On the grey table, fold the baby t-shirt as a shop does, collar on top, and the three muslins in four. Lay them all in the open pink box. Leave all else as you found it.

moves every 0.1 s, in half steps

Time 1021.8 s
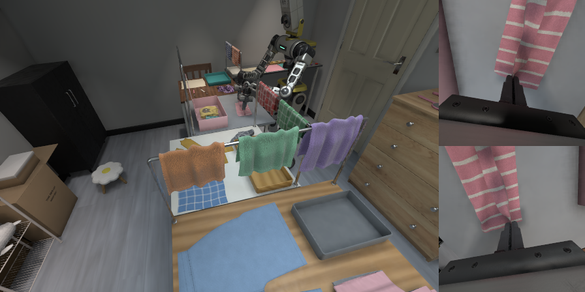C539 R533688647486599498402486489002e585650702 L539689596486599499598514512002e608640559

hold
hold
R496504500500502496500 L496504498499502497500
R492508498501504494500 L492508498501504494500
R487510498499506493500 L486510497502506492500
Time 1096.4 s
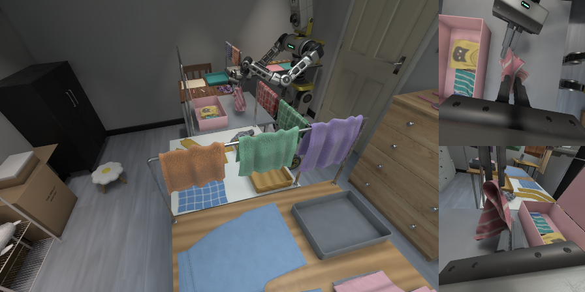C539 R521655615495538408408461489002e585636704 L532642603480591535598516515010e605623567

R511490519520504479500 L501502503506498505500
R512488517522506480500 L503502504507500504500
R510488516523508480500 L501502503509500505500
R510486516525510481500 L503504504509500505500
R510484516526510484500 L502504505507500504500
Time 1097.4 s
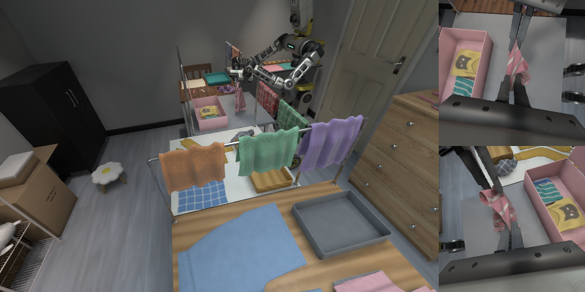C539 R527647623496575434401489494002e576625710 L533643606473583548596521518010e611629565

R507482508522500505500 L501502503506500501500
R507482508523500507500 L501502503505500503500
R505480507525498508500 L501502503505500503500
R506478505524498510500 L503502504505500503500
R506478505525496513500 L503502504505500503500
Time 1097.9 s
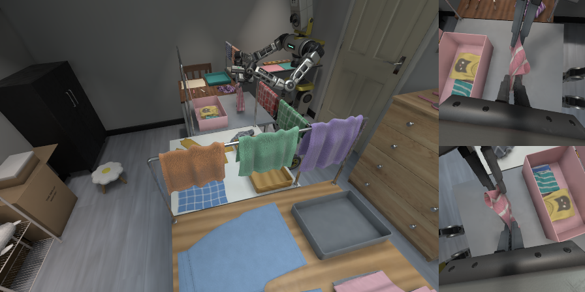C539 R528642625490588453402483490002e572617708 L533643607471580553596522519010e613631565

R506480505522494514500 L501502503506500501500
R504482504521496513500 L501502503506502501500
R503486504517496511500
R504488502512496511500 L501502503502500501500
R502490501509496509500
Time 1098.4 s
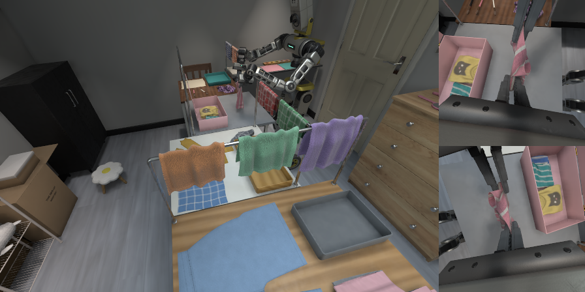C539 R530637626481593469405474482002e569611705 L533644607470577556595522519010e614632566

hold
R500498500502500501500
hold
hold
hold
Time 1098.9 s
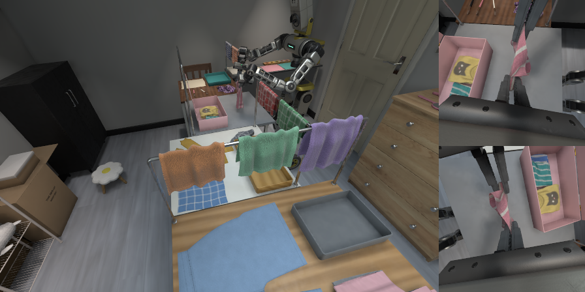C539 R530637626479593471406473481002e569611704 L533644608470577556595522520010e614632566

hold
hold
hold
hold
hold
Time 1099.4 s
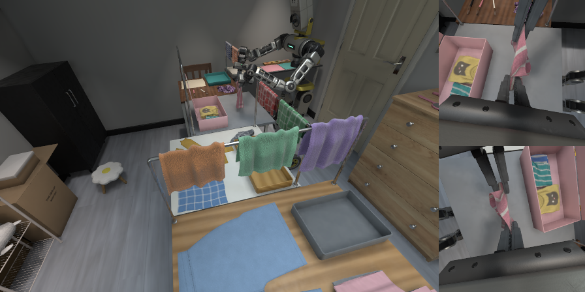C539 R530637626479593471406473481002e569611704 L533644607470577556595523520010e614632566

hold
hold
hold
hold
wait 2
L500500500500500500540
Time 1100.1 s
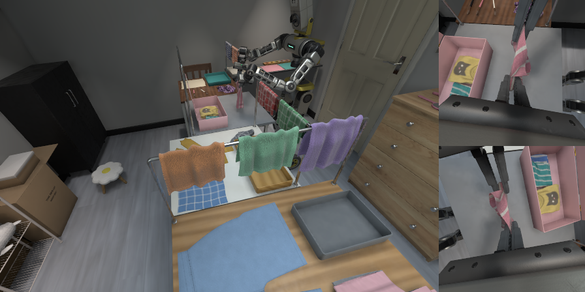C539 R530637626479593471406473481002e569611704 L533644607470577556595523520010e614632566

L500500500500500500540
L500500500500500500536
hold
hold
hold
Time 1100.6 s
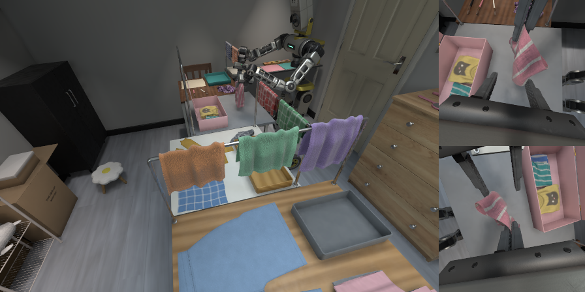C539 R530637626479593471406473481002e569611704 L533644607470577556595522520060e614632566

hold
hold
hold
hold
L501500498
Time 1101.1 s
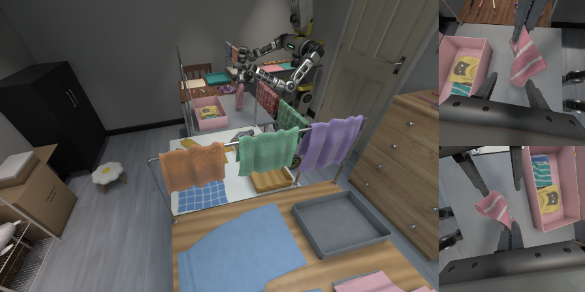C539 R530637626479593471406473481002e569611704 L533644607470577556595522520060e614632566

L503496495
L503492490496498500500
L505486485491498500500
L506482483489498499500
L505480485489498499500
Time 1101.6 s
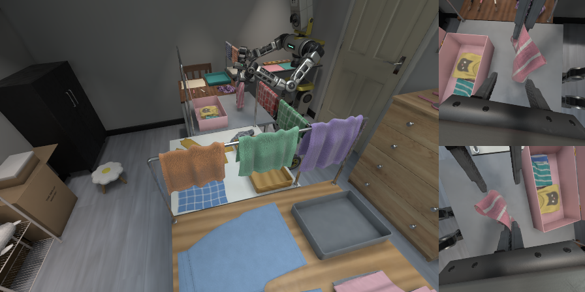C539 R530637626479593471406473481002e569611704 L535641604470580552595523520060e614631564

L506480488487496500500
L504480488487496500500
L502480492487498500500
L501480494486496502500
L503482495486496502500
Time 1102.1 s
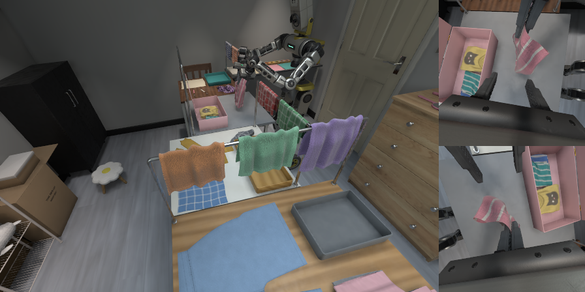C539 R530637626479593471406473481002e569611704 L535635601468586540594526520060e612627562

L502482496487498503500
L501484498490498502500
L500490500493498501500
L500494500496498500500
hold
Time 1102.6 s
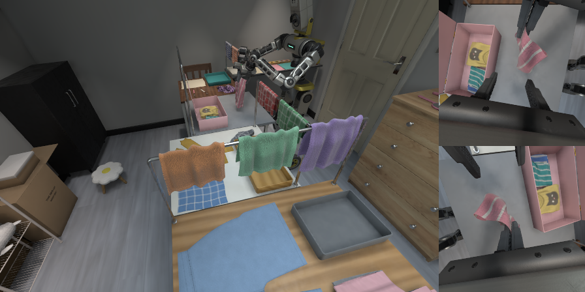C539 R530637626479593471406473481002e569611704 L536632601466589531594529520060e610624562

hold
hold
hold
hold
hold
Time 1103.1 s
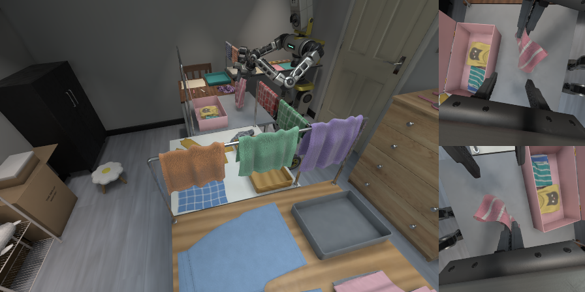C539 R530637626479593471406473481002e569611704 L536632601466589531594529520060e610624562

hold
hold
hold
hold
hold
